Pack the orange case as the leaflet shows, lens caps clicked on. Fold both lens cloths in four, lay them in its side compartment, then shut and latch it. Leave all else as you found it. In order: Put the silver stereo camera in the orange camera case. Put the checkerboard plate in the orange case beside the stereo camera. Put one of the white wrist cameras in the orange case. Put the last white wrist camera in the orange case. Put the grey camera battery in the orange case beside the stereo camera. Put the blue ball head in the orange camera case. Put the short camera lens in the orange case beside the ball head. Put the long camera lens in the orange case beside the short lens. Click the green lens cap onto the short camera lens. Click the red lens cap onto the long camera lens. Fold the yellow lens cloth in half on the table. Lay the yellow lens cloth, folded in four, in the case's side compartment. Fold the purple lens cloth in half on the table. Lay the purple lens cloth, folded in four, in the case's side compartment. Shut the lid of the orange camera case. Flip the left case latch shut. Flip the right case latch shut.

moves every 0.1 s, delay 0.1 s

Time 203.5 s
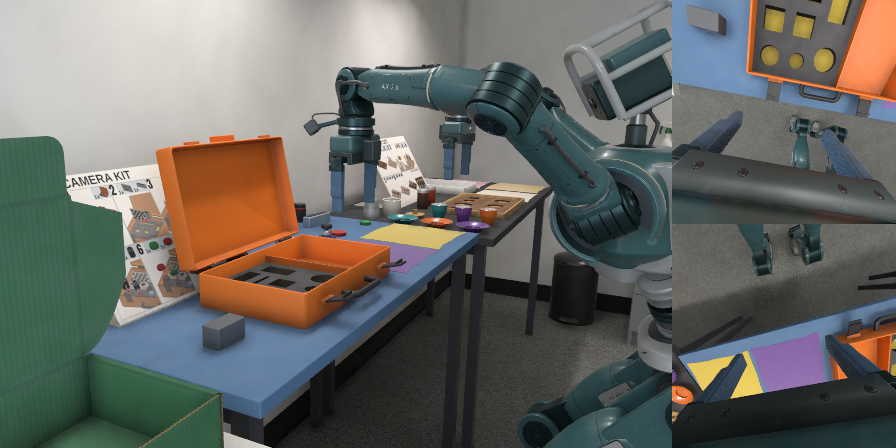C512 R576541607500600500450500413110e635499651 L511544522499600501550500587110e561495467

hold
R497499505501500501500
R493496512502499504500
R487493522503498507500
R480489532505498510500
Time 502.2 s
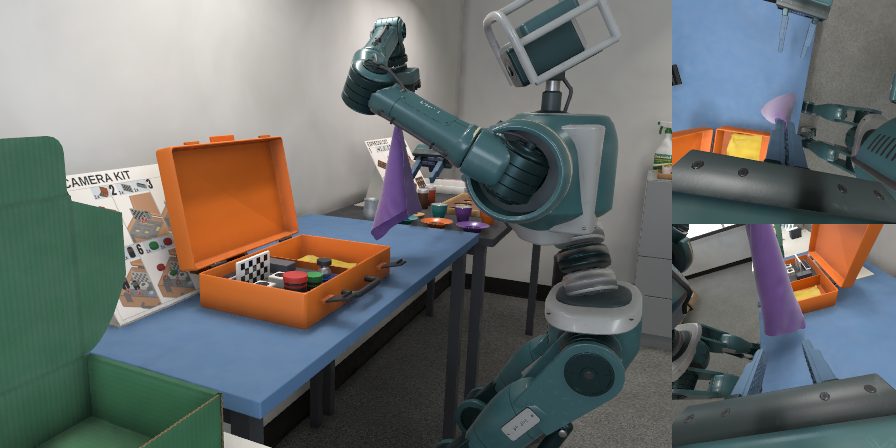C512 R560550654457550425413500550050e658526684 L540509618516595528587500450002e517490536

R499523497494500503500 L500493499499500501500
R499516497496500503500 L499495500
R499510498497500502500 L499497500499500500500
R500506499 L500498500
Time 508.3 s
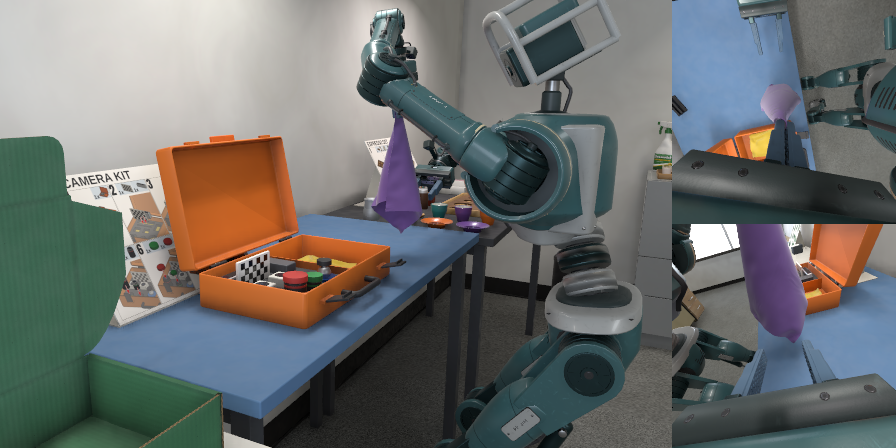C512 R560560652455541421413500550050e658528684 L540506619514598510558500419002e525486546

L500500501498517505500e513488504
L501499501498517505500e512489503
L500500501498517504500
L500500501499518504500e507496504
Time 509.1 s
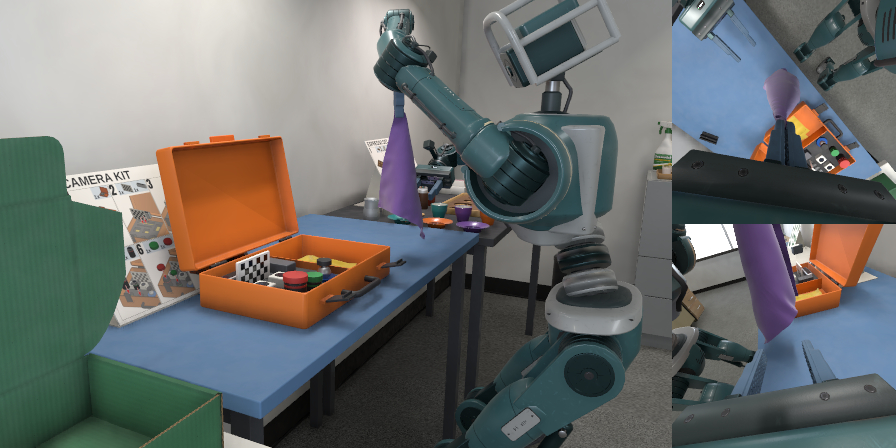C512 R560560652455541421413500550050e658528684 L540506620502600501509501400002e533479550

L500500500500517505500
L500500501501517505500
L500500501501517504500e504493495
L500500500501518504500
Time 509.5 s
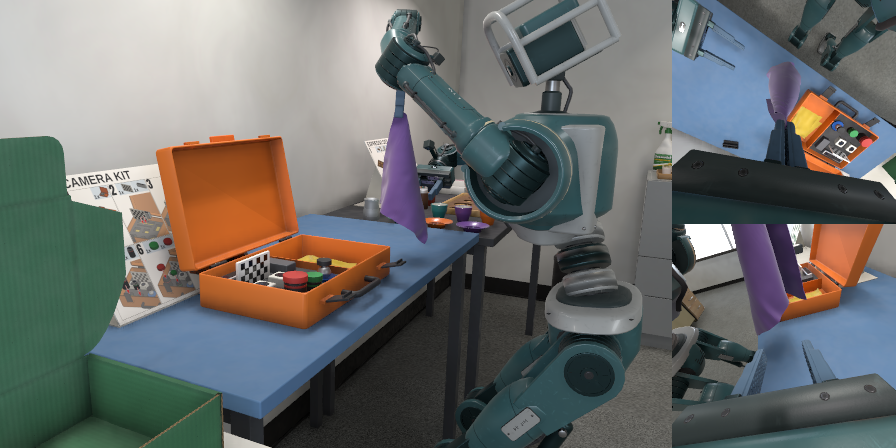C512 R560560652455541421413500550050e658528684 L540506620494600502482501402002e534479550

L500499500502518504500e500495494
L500500501502517504500
L500500501501517503500
L500500501501518501500
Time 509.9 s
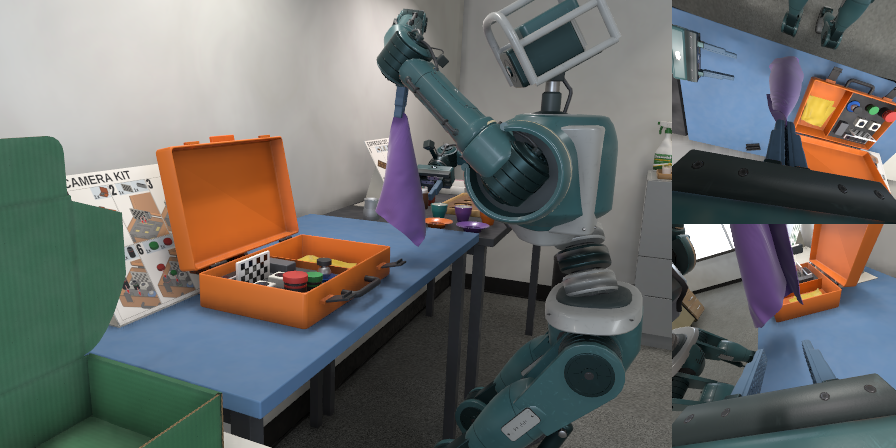C512 R560560652455541421413500550050e658528684 L540506620489599506456500410002e534476547

L500500501501518501500
L500500501501518501500
L500500501501518501500e496501497
L500501501500518500500
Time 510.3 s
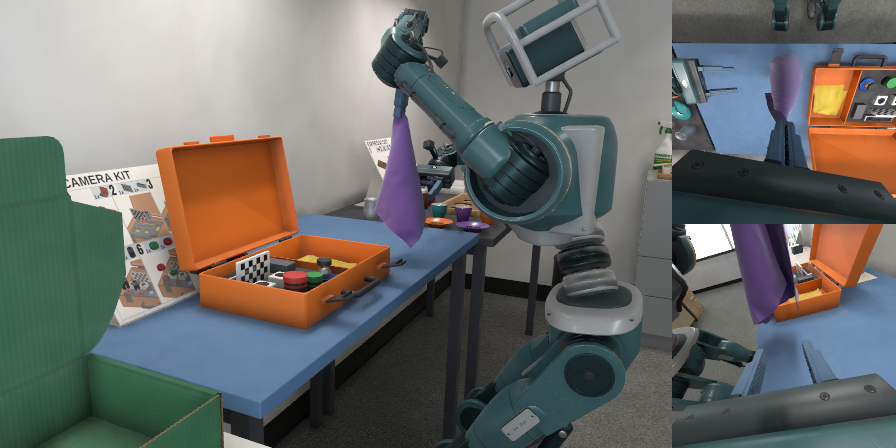C512 R560560652455541421413500550050e658528684 L540506621489599510433500426002e532478546

L500500500500518500500
L500500501500517500500
L500500501500517500500
L500500501500518500500
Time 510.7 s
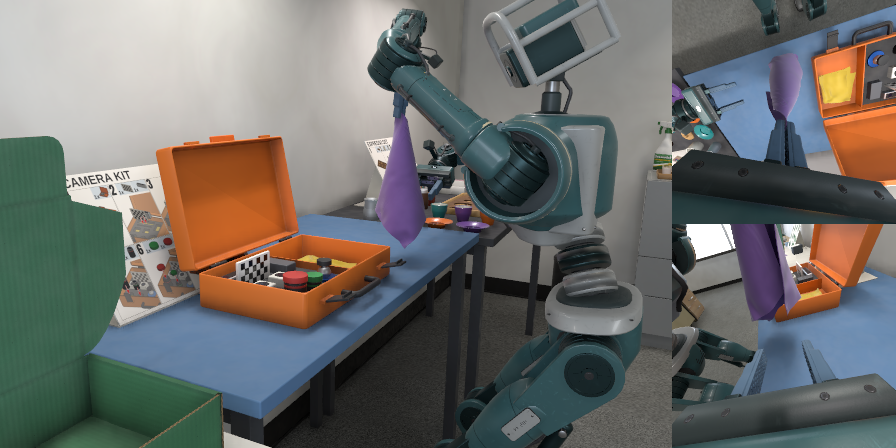C512 R560560652455541421413500550050e658528684 L540506621492599513415500447002e530479545

L500500500500516500500e497502499
L500500500500513500500
L500500500500509500500
L500500501500506500500
